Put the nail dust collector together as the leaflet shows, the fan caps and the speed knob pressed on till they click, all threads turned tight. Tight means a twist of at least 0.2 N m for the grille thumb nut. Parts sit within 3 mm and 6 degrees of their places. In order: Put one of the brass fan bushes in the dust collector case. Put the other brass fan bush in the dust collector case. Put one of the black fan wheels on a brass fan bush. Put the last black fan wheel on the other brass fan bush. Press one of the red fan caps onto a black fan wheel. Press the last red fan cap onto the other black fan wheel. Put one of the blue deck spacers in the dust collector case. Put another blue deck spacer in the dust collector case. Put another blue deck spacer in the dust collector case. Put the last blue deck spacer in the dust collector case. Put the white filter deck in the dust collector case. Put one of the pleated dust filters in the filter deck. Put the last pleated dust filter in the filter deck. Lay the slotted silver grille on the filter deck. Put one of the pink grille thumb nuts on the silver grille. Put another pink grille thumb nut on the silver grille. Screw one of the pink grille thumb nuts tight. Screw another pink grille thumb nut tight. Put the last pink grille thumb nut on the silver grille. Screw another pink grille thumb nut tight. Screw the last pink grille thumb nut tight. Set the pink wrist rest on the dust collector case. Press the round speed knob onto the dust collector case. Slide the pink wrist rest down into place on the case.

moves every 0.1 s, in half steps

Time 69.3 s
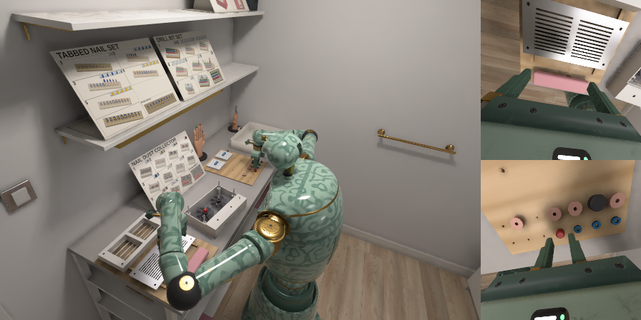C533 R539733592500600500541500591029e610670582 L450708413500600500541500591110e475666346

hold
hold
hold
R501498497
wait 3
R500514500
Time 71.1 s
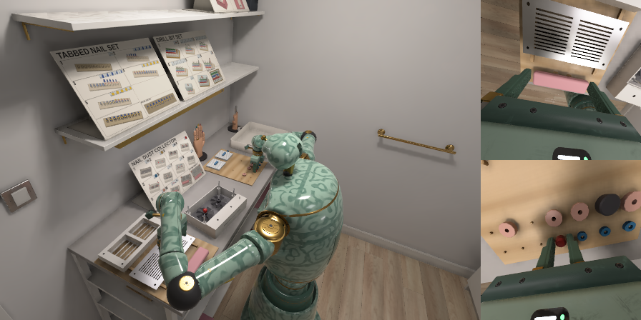C533 R539742591500600500541500591019e609671582 L450708412500600500541500591110e475666346

hold
R500500500
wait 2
R500484500
R498466494
R482454471
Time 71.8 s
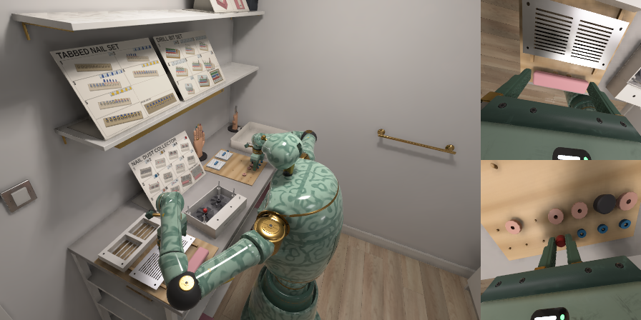C533 R538737590500600500541500591019e609671582 L450708413500600500541500591110e475666346

R464454441
R449462421
R443472413
R440480410
R440482410e418526511
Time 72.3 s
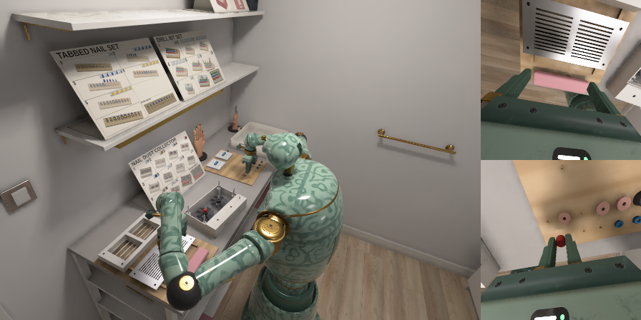C533 R524729569500600500541500591019e596677585 L450708413500600500541500591110e475666346

R441484407
R440484405
R440484405
R439482408
R442482409
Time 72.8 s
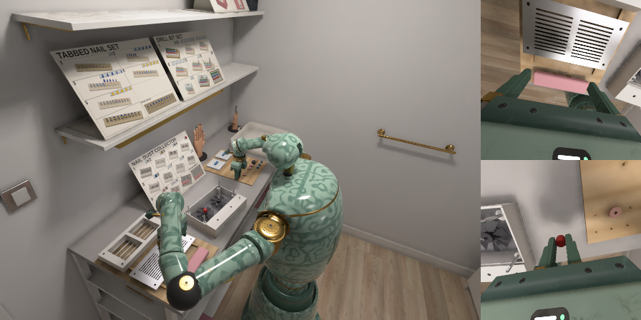C533 R508725544501600500541499591019e570681584 L450708413500600500541500591110e475666346

R441484407
R440484405
R439486408
R439488408e402494449
R443492411e412500443
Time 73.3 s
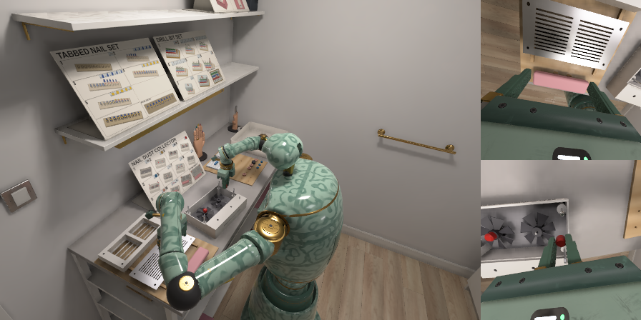C533 R492721520501600500541499591019e542678574 L450708412500600500541500591110e475666346

R452502424e432506450
R464512441e451510457
R479518470e476516477
R492514490
R500508500
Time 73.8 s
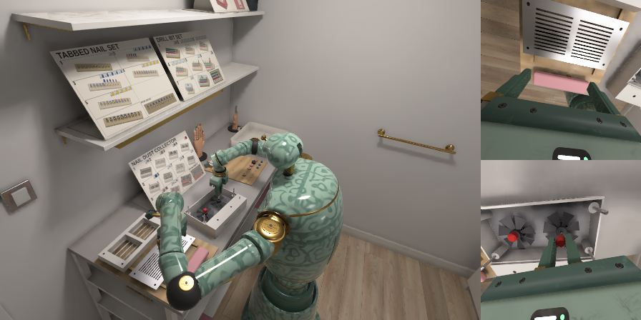C533 R485724509500600500541500591019e530680565 L450708413500600500541500591110e475666346

hold
hold
R503500501500502500500
hold
hold
R500510500
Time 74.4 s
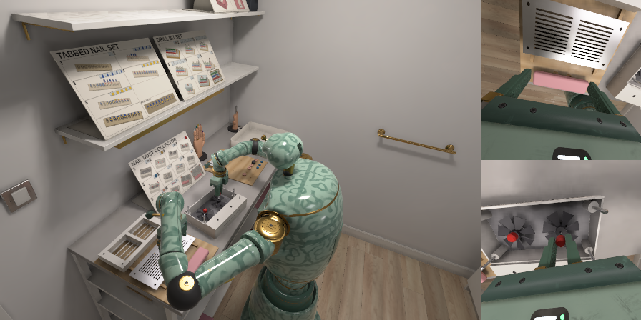C533 R485724510500600500542500591019e530680565 L450708412500600500541500591110e475666346

R500522500
R502526499
R502522499
R502518499
R500516500
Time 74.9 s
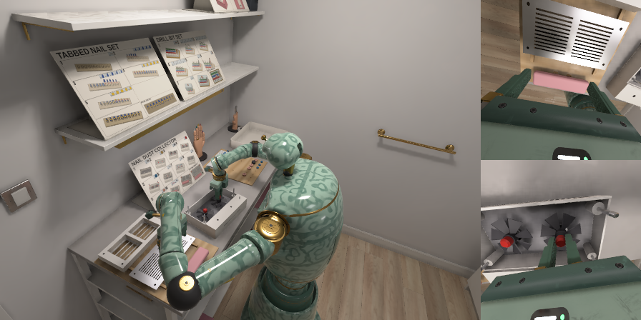C533 R485730509500600500542500591019e531685565 L450708412500600500541500591110e475666346

R500516500
R500516500
R500514500
R500514500
hold
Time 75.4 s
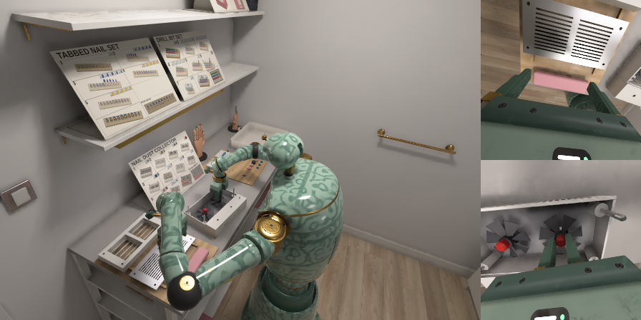C533 R485733510500600500542500591019e532687564 L451708412500600500541500591110e475666346

R500512500
R500504500
R500498500
R500496500
Re502506499
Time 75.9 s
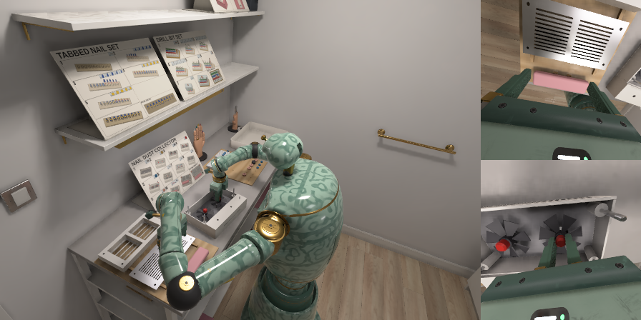C533 R485733510500600500542500591019e532686565 L450708412500600500541500591110e475666346

hold
hold
R502498499
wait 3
R502498499500500500510
hold
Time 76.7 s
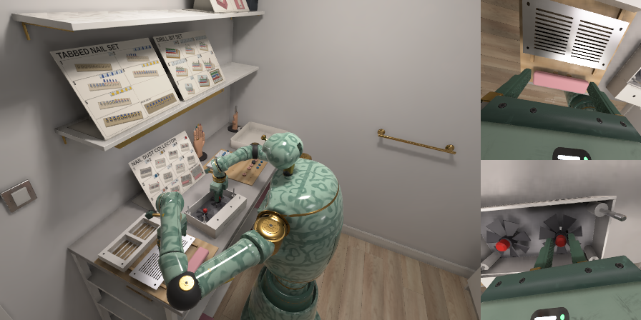C533 R485733510500600500542500591029e532687564 L450708412500600500541500591110e475666346

hold
R500500500
hold
R500486500
R503466501
R510440515
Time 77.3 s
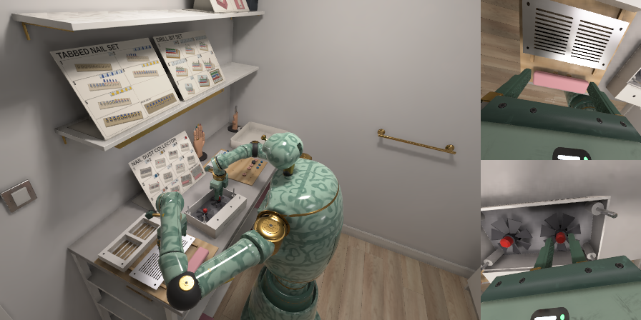C533 R485728510500600500542500591029e531684565 L450708412500600500541500591110e475666346

R522422532500500500497
R538432558e546454544
R552456581e572474555
R559482593e590494557
R562498596
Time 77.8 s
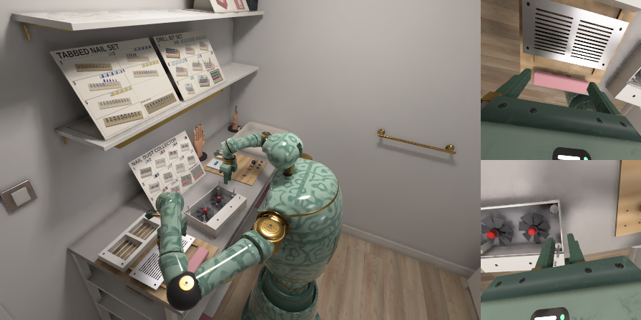C533 R497716529499600500542501591026e546675577 L450708413500600500541500591110e475666346

R565510597
R562516596
R562518596
R562518596
R562516596
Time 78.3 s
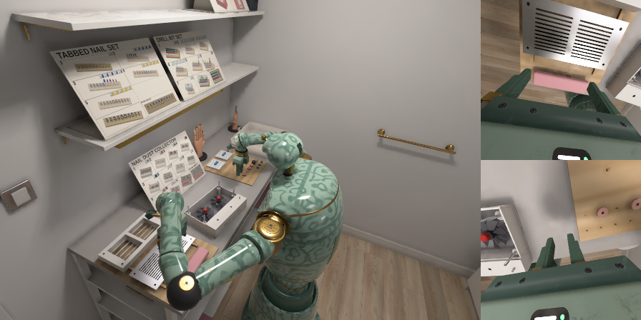C533 R513720554500600499542501591026e575677586 L450708412500600500541500591110e475666346

R562516596
R562518596
R562518596
R562518596
R561516594
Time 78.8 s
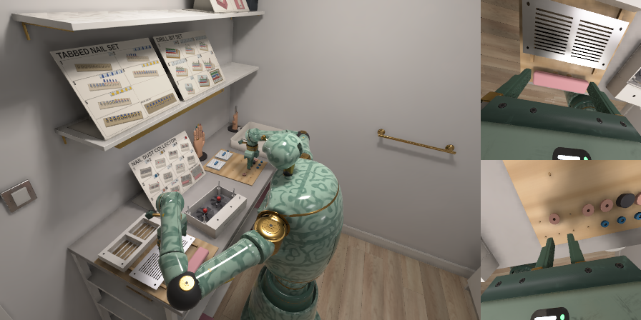C533 R529725580500600499542501591026e600673585 L450708412500600500541500591110e475666346

R560520595
R559524593
R551528579
R541530563
R523528536
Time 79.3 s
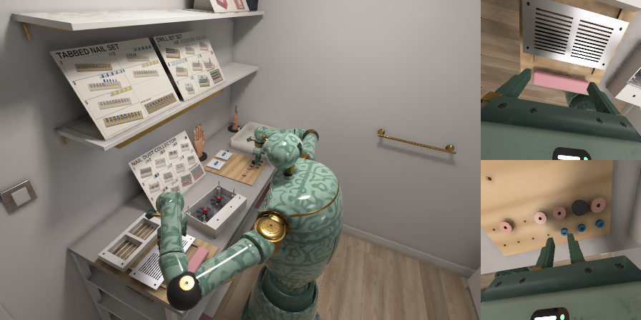C533 R541731599500600499542501591026e611669581 L450708413500600500541500591110e475666346

R510520513
R503510501
hold
hold
hold
R499508498
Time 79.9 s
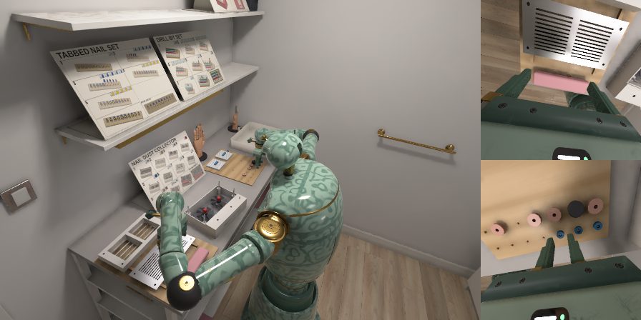C533 R543735601500600500542500591026e612669581 L450708413500600500541500591110e475666346

R499518498
R501524497
R501524497
R499520498
R500516500
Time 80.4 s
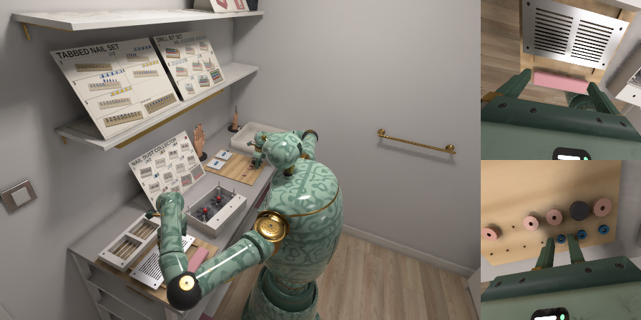C533 R543741600500600500542500591026e611670581 L450708413500600500541500591110e475666346

R500508500
hold
hold
R500500500500500500474
hold
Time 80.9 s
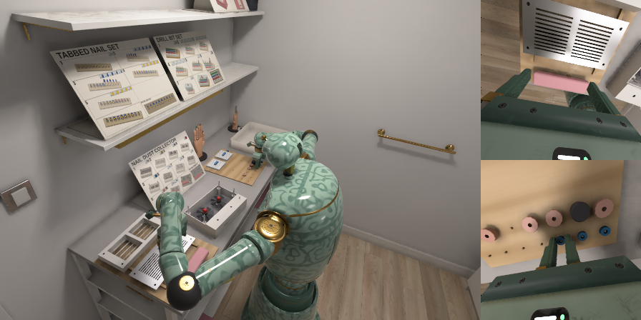C533 R542741601500600500542500591016e610670581 L450708412500600500541500591110e475666346

hold
R502500499
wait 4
R499484498
R495468493
R477458468
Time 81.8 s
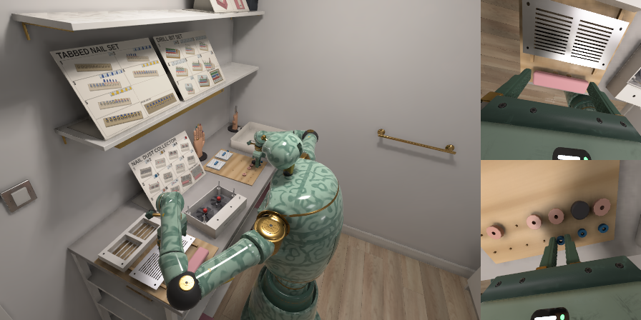C533 R542737599500600500542500591016e611670581 L450708413500600500541500591110e475666346

R457458442
R444464425
R439472419
R436476416
R436478416
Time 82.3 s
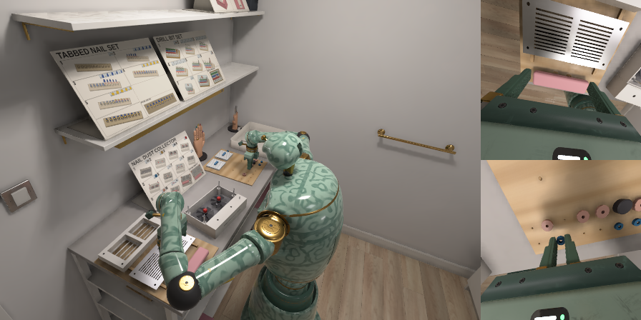C533 R526729579500600500542500591016e600675584 L450708413500600500541500591110e475666346

R435480414
R435480414
R438480415
R437480413
R436480416
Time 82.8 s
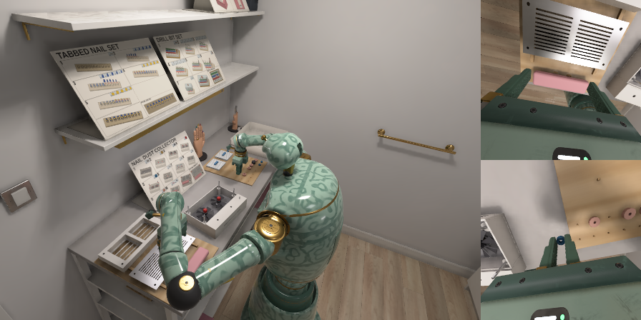C533 R509724556501600500542500591016e577680585 L450708413500600500541500591110e475666346

R435480414
R435480414
R436480416
R437478413498498501500
R438478415
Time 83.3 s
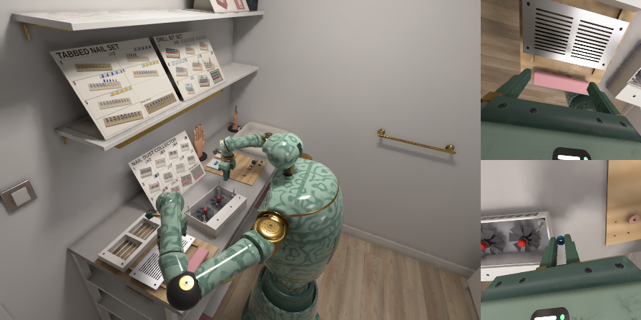C533 R492718534501600500541500591016e550677579 L450708413500600500541500591110e475666346

R436480416
R435480414
R435480414e416486437
R436480416e423488432
R436480416e430486427
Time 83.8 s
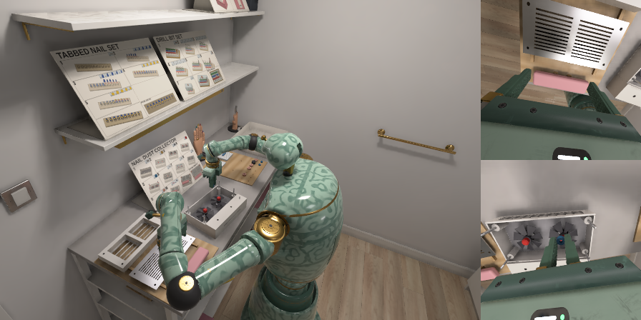C533 R475713511501600500541499591016e527672563 L450708413500600500541500591110e475666346

R435478414e433484419
R435480414e440486414
R435482414e444488408
R434486417
R435490418
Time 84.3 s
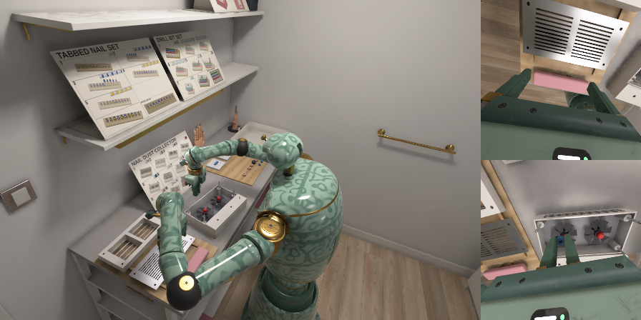C533 R458709488502600500541499591016e511668539 L450708412500600500541500591110e475666346

R446500431
R462510448
R479514474
R493514492
hold
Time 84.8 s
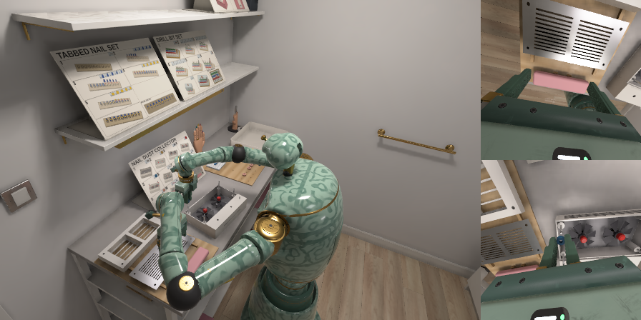C533 R451711479501600500541500591016e506668524 L450708412500600500541500591110e475666346

R501502502
hold
hold
R500510500
R500520500
R500524500
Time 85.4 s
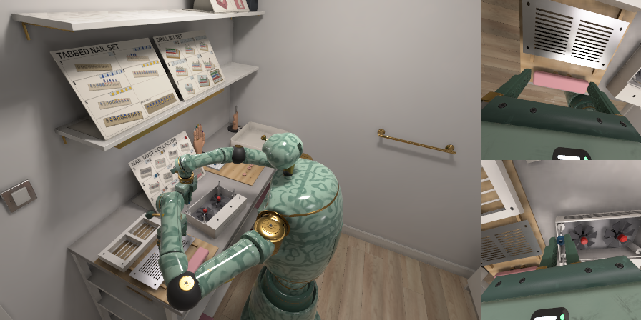C533 R451714479501600500541500591016e506670524 L450708412500600500541500591110e475666346

R501522502
R501518502
R500516500
R500522500
R502530499
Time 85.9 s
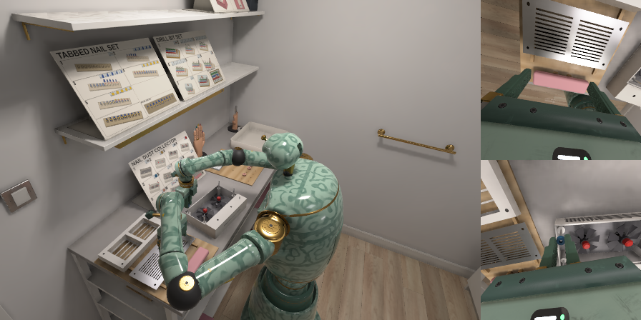C533 R450719479501600500541500591016e507674524 L450708412500600500541500591110e475666346

R500534500
R500536500e504532499
R500534500501500502500
R500530500
R500516500
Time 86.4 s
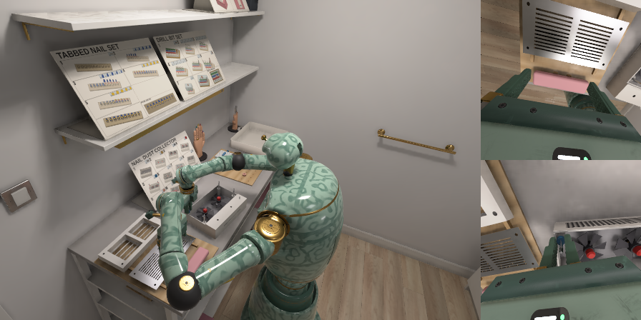C533 R450729479500600500541500591016e507680524 L450708412500600500541500591110e475666346

hold
hold
R502500499500500500510
R500500500500500500506
R500496500
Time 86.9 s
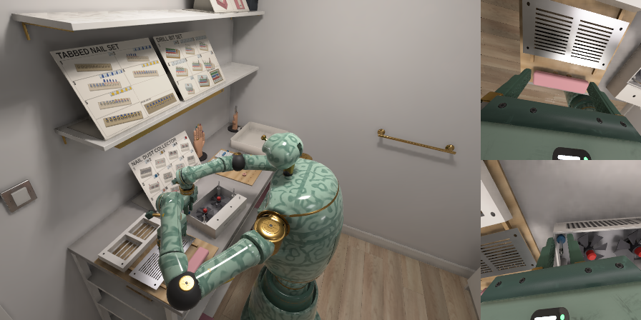C533 R450729479500600500541500591022e507681524 L450708412500600500541500591110e475666346

R500484500
R502464499
R504434500
R508412503
R529412514
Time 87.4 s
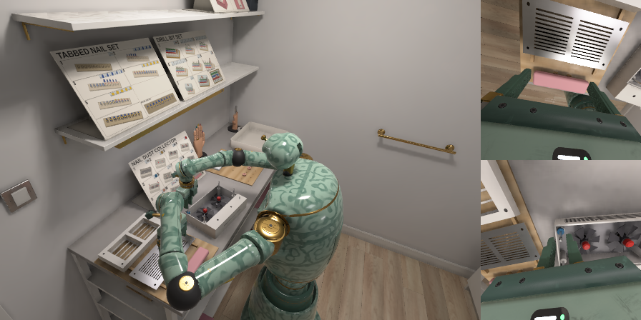C533 R451719479500600500541500591022e507673525 L450708412500600500541500591110e475666346

R556430527
R576464545
R586494558499500498504
R585512572e548512599
R577516579e554518592
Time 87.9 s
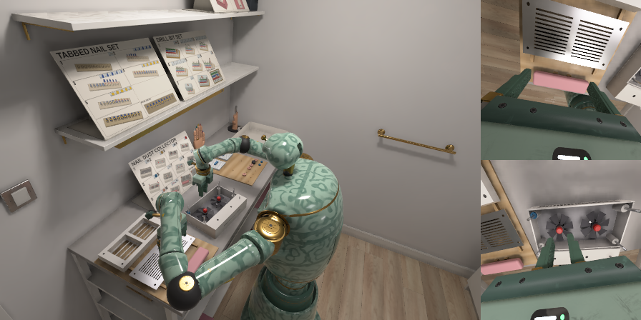C533 R467708490499600500541501591026e515667547 L450708412500600500541500591110e475666346

R571516586e561516588
R568516589e568514585
R564518591501498497500e572516577
R563516591e578516572
R561516594e585516567
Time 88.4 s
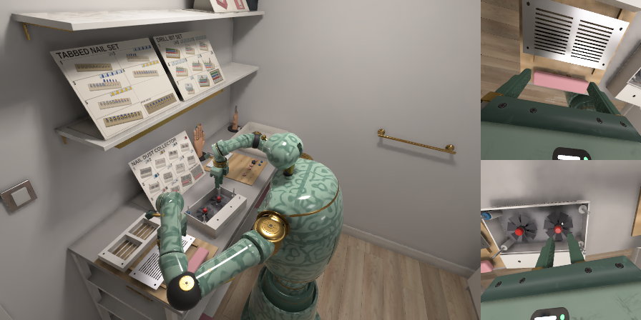C533 R486713515499600500540501592026e534672569 L450708412500600500541500591110e475666346

R561516592e588516559
R561518592e594518553
R561518592e598516547
R561516594e599514538
R561516594
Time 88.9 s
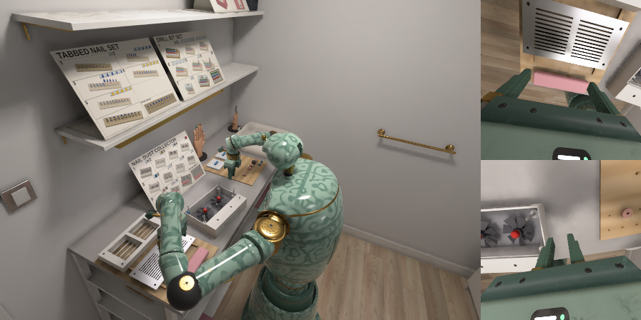C533 R500716537499600499540501592026e559676582 L450708412500600500541500591110e475666346

R561516592
R561516592
R561516592
R561516592
R561514592
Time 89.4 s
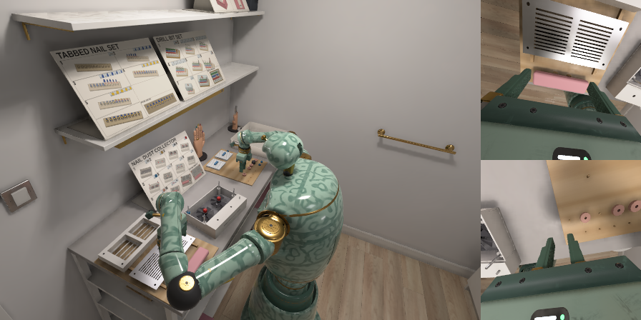C533 R517721564500600499540501592026e586676586 L450708413500600500541500591110e475666346

R561514592
R558514591
R558514591
R558516591
R560518590
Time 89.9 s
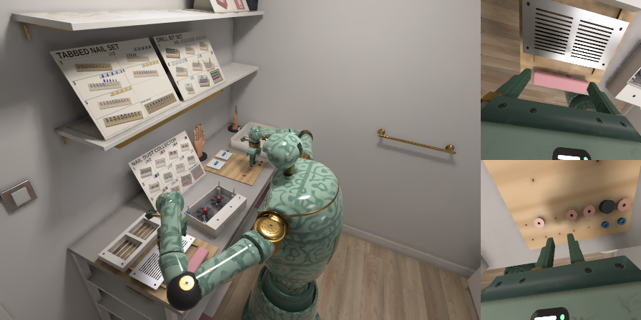C533 R533725588500600499540501592026e605671583 L450708412500600500541500591110e475666346

R560520590
R556522585
R545526570
R533530551
R517526527
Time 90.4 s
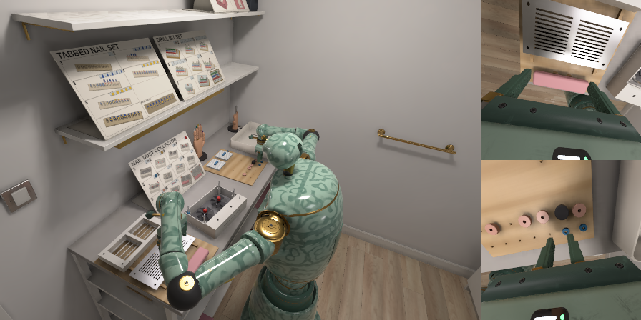C533 R546732608500600499540501592026e612668581 L450708413500600500541500591110e475666346

R506518510
hold
hold
hold
R501508497
